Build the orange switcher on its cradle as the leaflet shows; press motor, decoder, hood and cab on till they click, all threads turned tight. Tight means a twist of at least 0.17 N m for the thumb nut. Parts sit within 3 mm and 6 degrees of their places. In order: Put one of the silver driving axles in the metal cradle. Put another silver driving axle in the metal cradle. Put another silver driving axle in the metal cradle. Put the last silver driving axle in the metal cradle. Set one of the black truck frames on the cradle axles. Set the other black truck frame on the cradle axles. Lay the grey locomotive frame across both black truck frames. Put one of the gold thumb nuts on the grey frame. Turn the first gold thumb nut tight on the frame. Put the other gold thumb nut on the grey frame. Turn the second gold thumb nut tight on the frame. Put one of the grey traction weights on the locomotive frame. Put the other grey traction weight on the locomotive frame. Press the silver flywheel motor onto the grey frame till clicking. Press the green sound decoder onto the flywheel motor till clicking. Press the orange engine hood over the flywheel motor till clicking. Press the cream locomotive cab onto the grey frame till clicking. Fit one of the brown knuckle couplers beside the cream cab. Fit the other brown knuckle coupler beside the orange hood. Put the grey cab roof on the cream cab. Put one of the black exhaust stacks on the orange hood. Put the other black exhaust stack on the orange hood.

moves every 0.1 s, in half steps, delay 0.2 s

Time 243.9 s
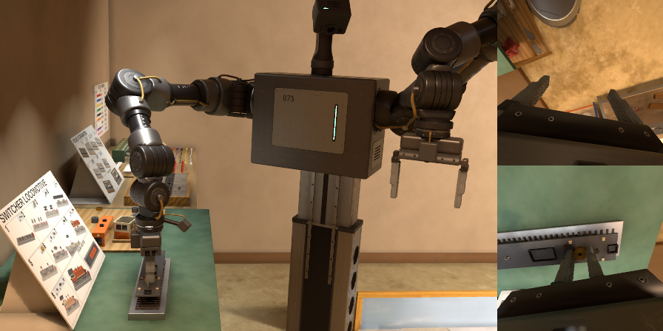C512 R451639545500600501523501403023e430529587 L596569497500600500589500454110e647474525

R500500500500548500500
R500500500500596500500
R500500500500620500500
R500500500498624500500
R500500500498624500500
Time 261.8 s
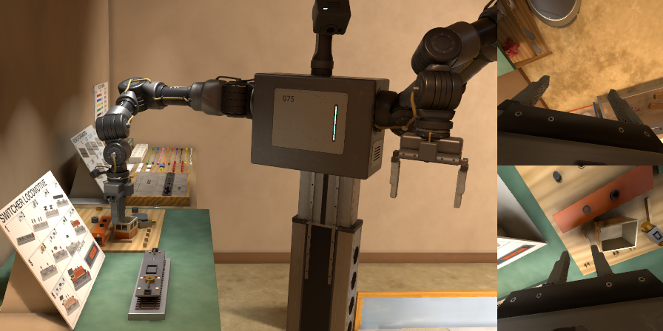C512 R408632640500600500505500600041e416538696 L596569497500600500589500454110e647474525

R450502607500448500500e548500569
R450502609500446502500e545494559
R450502609500448502500
R450502609500448502500
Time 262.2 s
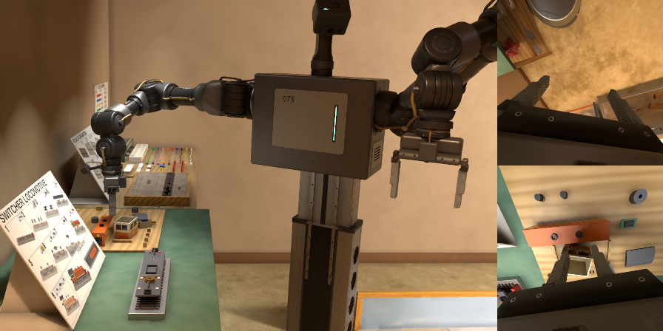C512 R399633659501600500474500596041e424539708 L596569497500600500589500454110e647474525

R450502609500448500500
R450500609500448500500e519492520
R450500607500450502500
R450502609500452502500
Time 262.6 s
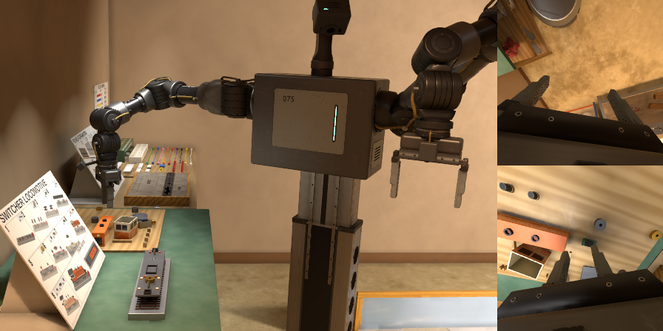C512 R389633681501600500441500581041e430537716 L596569497500600500589500454110e647474525

R450502607500458502500
R451502602500464500500
R456508591502470500500
R463518577502476501500
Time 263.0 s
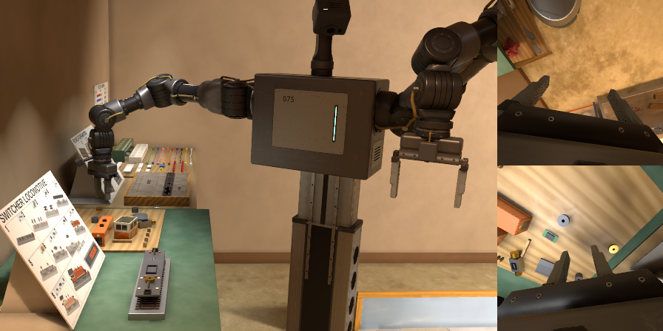C512 R379633703500600500418501558041e431535717 L596569497500600500589500454110e647474525

R476526553500484502500
R486526534500492502500
R494522516
R497516505
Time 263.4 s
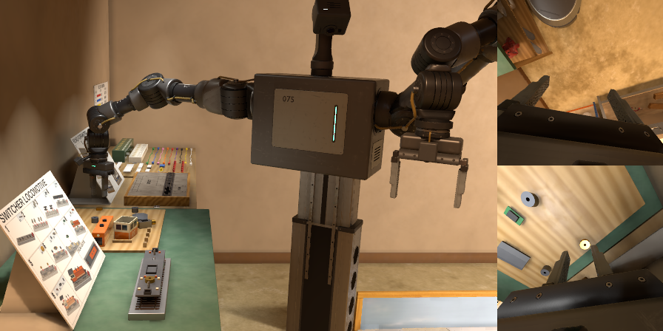C512 R372637719500600500410501543041e426536710 L596569497500600500589500454110e647474525

R500510500500498500500
R500506500
hold
hold
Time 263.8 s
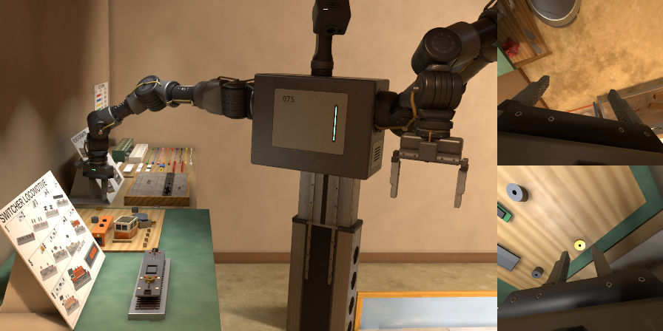C512 R371640721500600500409500541041e424538708 L596569497500600500589500454110e647474525

hold
R502514500
R502530500
R498540499
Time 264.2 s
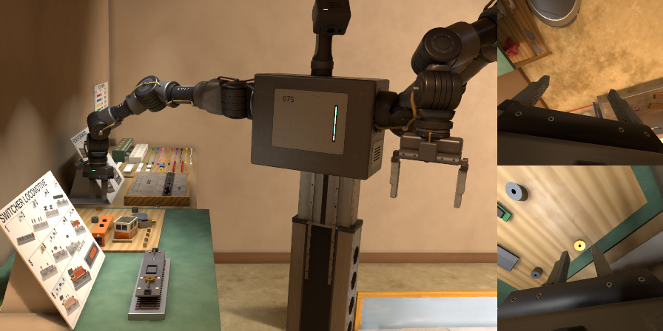C512 R371641721500600500409500541041e424538708 L596569497500600500589500454110e647474525

R498540499e482510476
R498530500502502501500e486496477
R502518500e488492482
R504508499500500500500e493492487
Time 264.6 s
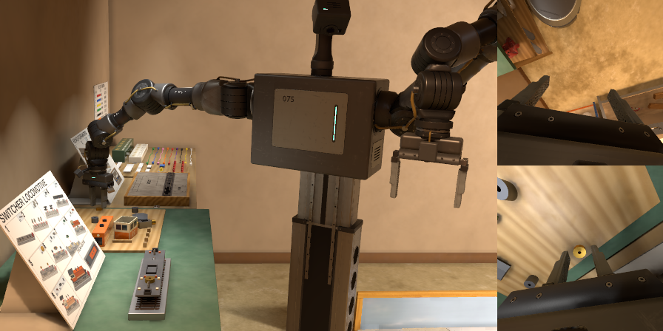C512 R370648721500600500409500541041e422540705 L596569497500600500589500454110e647474525

Re497500497
hold
R498500500500500500472
hold
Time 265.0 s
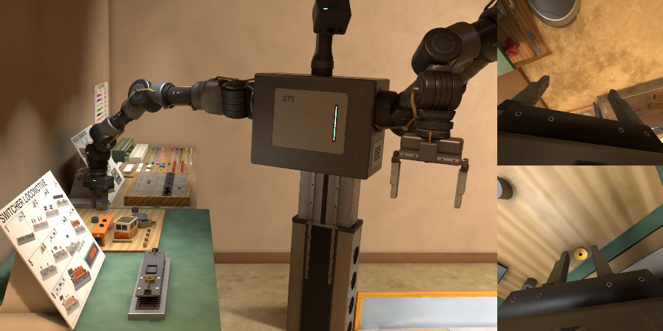C512 R371650721500600500409500541041e420539702 L596569497500600500589500454110e647474525

hold
hold
R502498500
hold
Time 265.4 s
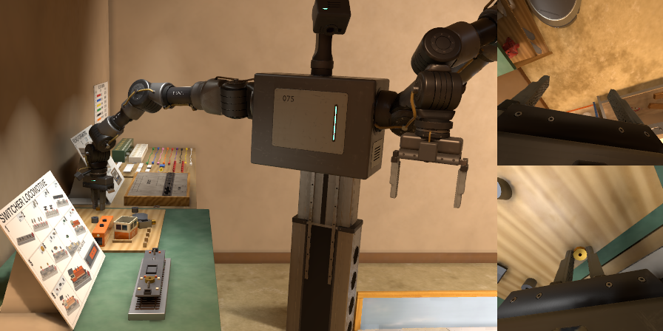C512 R371650721500600501409500541024e420540702 L596569497500600500589500454110e647474525

hold
R500500500
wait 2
R500490500
R500478500
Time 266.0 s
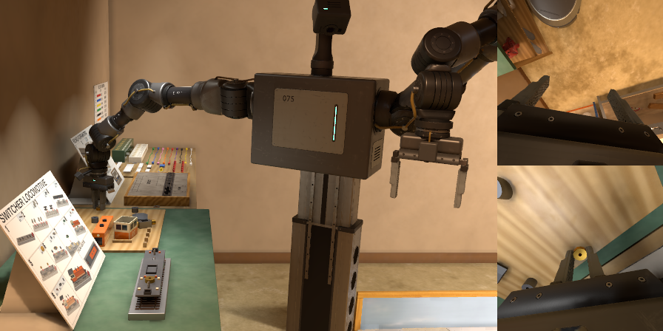C512 R371650721500600501409500541024e420539702 L596569497500600500589500454110e647474525

R502458500e512470518
R505440495500498500500
R512432481500490500500
R520436462498482500500
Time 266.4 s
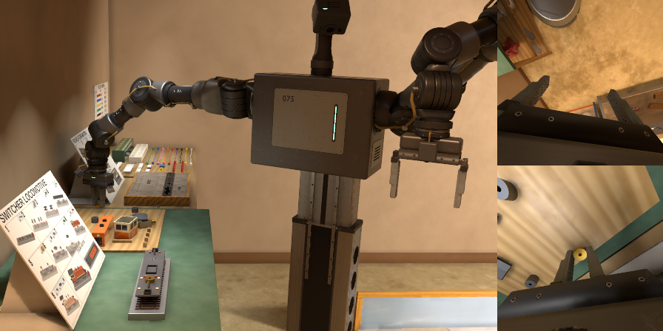C512 R371646721500600501409500541024e421537704 L596569497500600500589500454110e647474525

R531456439498470499500
R540476420500460498500
R549492404500452498500
R553496397500450500500e511484510
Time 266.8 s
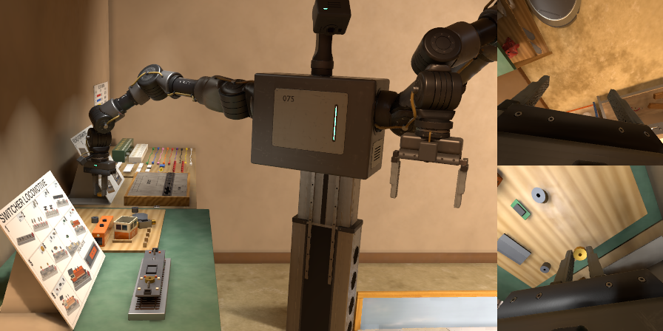C512 R375634714500600500405499530024e426527711 L596569497500600500589500454110e647474525

R555498396500448500500e505492505
R555498396500448498500e497498497
R556498398500448498500
R555500394498448499500
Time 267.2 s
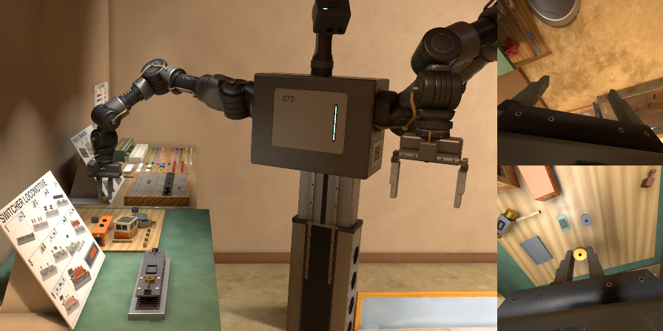C512 R385632694499600501400499496024e428523713 L596569497500600500589500454110e647474525

R555500396500448498500
R555498396500450498500
R555498396500450500500
R555498396500448500500
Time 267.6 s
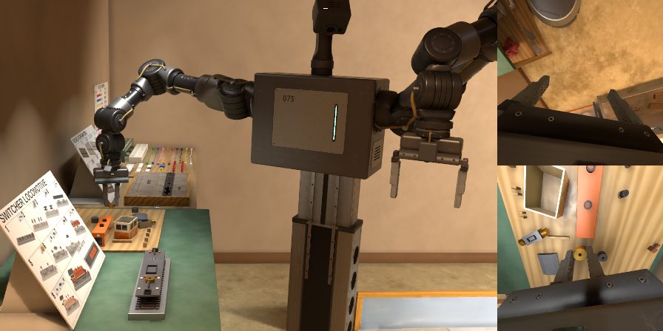C512 R396632673500600501408500460024e426523709 L596569497500600500589500454110e647474525

R555500396500448498500
R555500396500448498500
R555500396500448500500
R553498397500448500500
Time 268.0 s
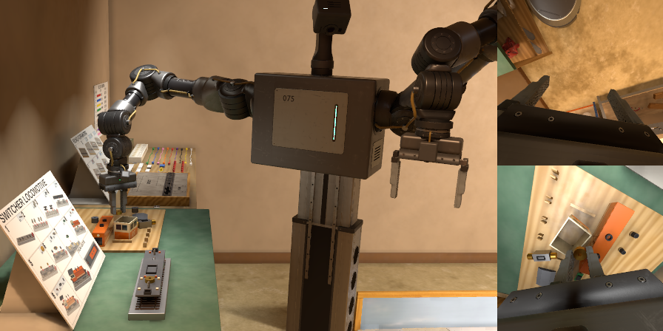C512 R407632652500600500428500430024e419529701 L596569497500600500589500454110e647474525

R555498394500448500500
R555498394500448500500
R555498394500448500500e469546390
R556498398500448498500e475526380
